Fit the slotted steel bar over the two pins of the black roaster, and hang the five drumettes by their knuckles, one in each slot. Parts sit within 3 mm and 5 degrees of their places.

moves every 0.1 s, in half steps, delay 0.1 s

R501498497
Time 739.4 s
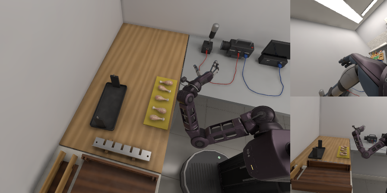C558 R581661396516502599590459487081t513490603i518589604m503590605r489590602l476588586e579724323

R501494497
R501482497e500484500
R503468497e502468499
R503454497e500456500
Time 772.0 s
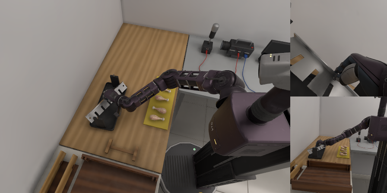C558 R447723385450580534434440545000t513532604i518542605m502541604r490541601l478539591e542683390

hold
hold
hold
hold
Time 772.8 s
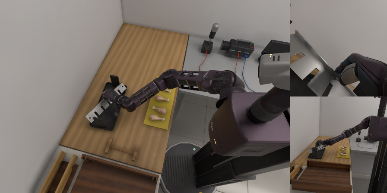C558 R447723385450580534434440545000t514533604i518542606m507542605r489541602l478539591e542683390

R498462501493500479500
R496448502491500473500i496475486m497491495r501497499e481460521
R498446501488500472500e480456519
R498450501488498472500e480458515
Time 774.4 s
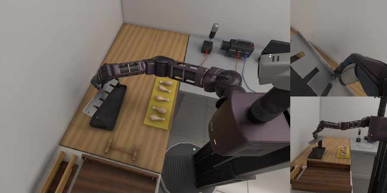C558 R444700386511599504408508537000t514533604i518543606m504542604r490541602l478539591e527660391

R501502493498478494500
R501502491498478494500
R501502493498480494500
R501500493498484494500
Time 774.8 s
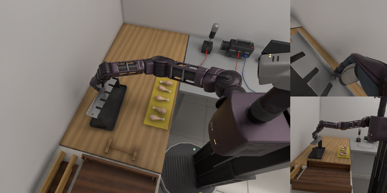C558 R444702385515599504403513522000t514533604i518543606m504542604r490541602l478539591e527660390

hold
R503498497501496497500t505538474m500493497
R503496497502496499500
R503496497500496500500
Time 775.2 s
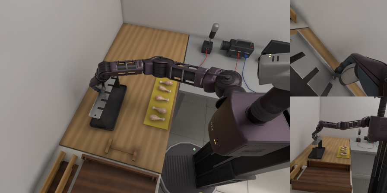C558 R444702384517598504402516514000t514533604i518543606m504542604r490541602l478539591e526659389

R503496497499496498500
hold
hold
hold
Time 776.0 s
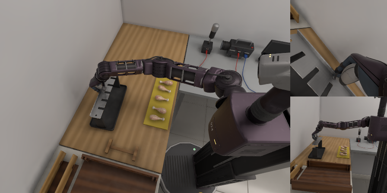C558 R444703384518598505402517512000t514533604i518543606m505542605r490541602l478539591e526659389

hold
hold
R502502499500498500500
R502510499
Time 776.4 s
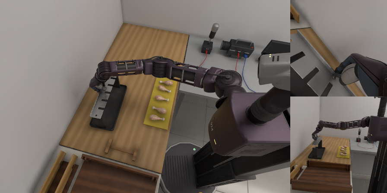C558 R444703384518598505402517512000t514533604i518543606m505542605r490541602l478539591e526659389

R502512499
R504510498497500499500
R503508497
R503506497500500500500
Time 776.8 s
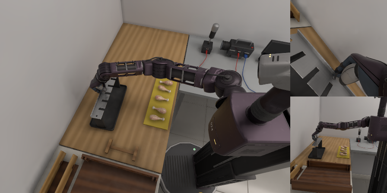C558 R444706384518598504402517511000t514533604i518543606m505542605r490541602l478539591e526660389

R501504497
R503502497
R503502497
R504500498
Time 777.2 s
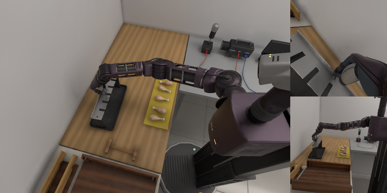C558 R444708384518598504402517511000t514533604i518543606m505542605r490541602l478539591e526661388

hold
hold
hold
R503502497
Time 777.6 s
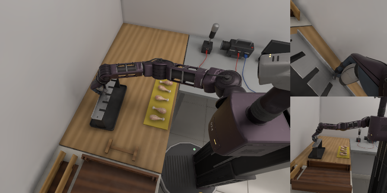C558 R444708384517598504402517511000t514533604i518543606m505542605r490541602l478539591e526662388

R501508497
R501512497
R503510497
hold
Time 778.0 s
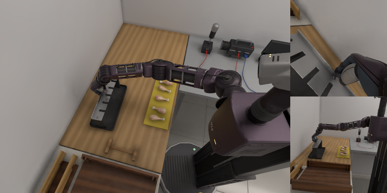C558 R443711384518598504402517511000t514533604i518543606m505542605r490541602l478539591e526662387

hold
hold
R502500499t503531483i497480490m500494497
R502500499501500502500t501511496i499493497m500498499r500499500
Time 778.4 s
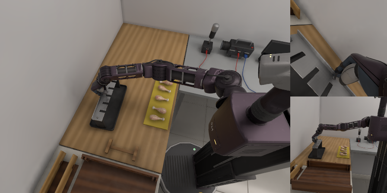C558 R444711384517598504402517511000t514533604i518543606m504542605r490541602l478539591e526663387

Rt500499500i500501500m500501500r500501500l500501500
Rt500497500i500503501m500504500r500504500l499503500
Rt500496499i500505500m500506500l500505500
Rt499487500i500516500m500514500r500515501l499518501
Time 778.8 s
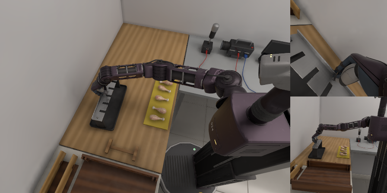C558 R443711384517599504402516511001t514530604i519545606m505544605r490542602l478540591e526663387

Rt499486499i499512498m499512500r500513500
Rt499493500i499510498r500509499
R503498497t499500500i499503499r500505499l500506500
hold
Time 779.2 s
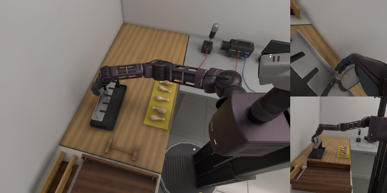C558 R443712384517598504402516511026t513518604i518557605m504557605r490555602l477557592e526663387

R502494499
R502474499
R501452497
R503446497
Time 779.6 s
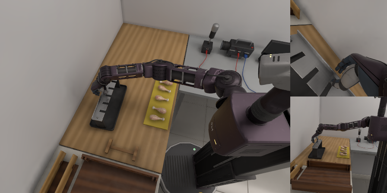C558 R443710384517598504402516511024t512521604i517558606m504557605r490558602l477559592e526662388

R503456497
R503474497
R503490497
R502498499
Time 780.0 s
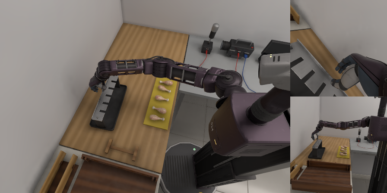C558 R444701384517599504402516511024t512521604i517558606m504557605r490558602l477559592e526659389

R502498499
hold
hold
Rt500499500i500502500
Rt500493502i499509502m500494497r500496498l500499499
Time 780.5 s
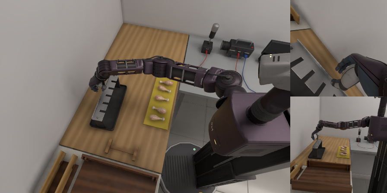C558 R444701384517598504402516511024t512521604i517558606m504557605r490558602l477559592e526659389

Rt500482502i498520501m500482481r501483487l502489496
Rt500474500i496526499m501481469r501477473l505478484
Rt500476497i498522496m499487465r502481461l506475466
Rm500494476r501493469l502485465
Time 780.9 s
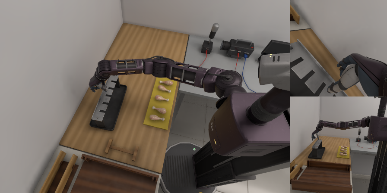C558 R444701384517598504402516511046t512501606i516579607m504539581r491537582l481542582e526659389

Ri498506498m501498491r500499481l500496475
Rt500497499m501500495r500501493l500500492
Rr500500497l500500496
hold
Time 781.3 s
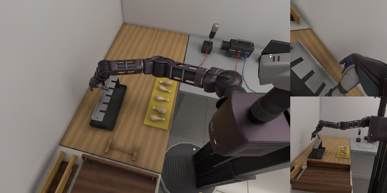C558 R444701384517598504402516511060t512490603i513588604m505537564r491534557l482532552e526659389

hold
hold
R525502493502492504500t500517502i499488502l501500500e524506531
R551506487505482511500e555516561
R576510485507470517500i500488501
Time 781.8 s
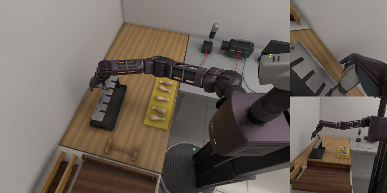C558 R444701384516599504402516510060t512490603i513589604m505537562r492534556l482532550e527659391

R588512482508462523500t500509500i500490500
R601516476512452528500t500504500i500491500
R611520470516444532500t500503500i500497500
R613526464519438533500i500497500
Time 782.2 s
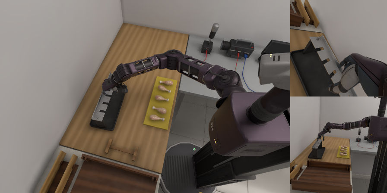C558 R461704381497599514401500484033t512509605i512571606m505537562r492534556l482533550e546663408

R610532461519436533500t501509499i501492499m500500499r500500499l500500499
R603542456522436532500t500501500i500498500m500499500l500501500
R599548451526438530500t501513498i501487498m500500499l500500499
R603546451527436528500t500496500i500504500m500500501l500500501
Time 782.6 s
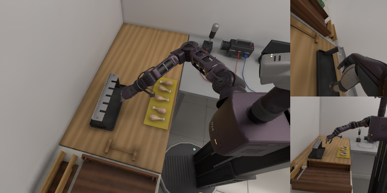C558 R482710373466592520420483442025t513514605i513565605m505537562r492534555l482533550e567660419

R609534455527440523500
R618522460528444519500r500500501
R624514464526448515500
R619522468524456511500
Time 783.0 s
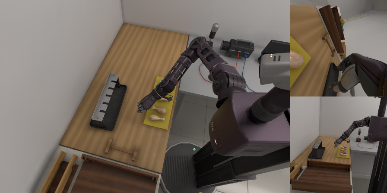C558 R504718364442580517456487411029t513511605i513568605m505537563r492534555l482533550e579656422

R599532472520466507500
R558540484514476503500
R521538493506486499500
R501526497504494498500
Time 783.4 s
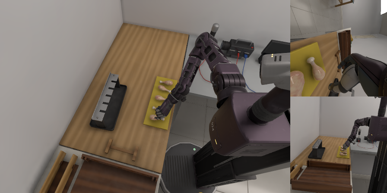C558 R525723359433573512481499402030t513510605i513569605m505537563r492534556l482533551e584652424

hold
hold
hold
hold
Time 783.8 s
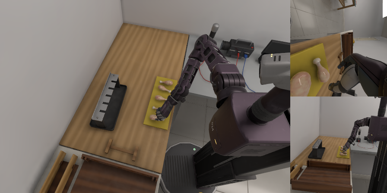C558 R525727359433574511484500401030t513510605i513569605m505537563r492534556l482533551e584655423

hold
R497500499
R496502500
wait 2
R489516500
